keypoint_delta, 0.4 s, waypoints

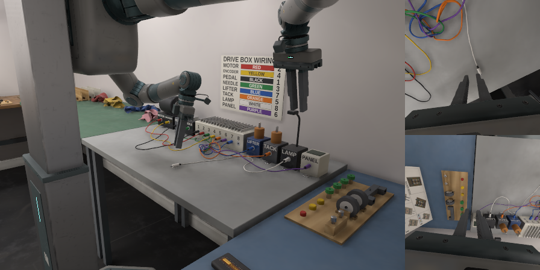R 287 164 867, 18 97 14, -60 0 80, 22. L -99 373 1142, -20 98 -6, 29 0 -96, 23. Base. Camera 460, 0 28 96, 100 0 0

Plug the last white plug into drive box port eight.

R500500500 L492510474509500493496501487 B500500500
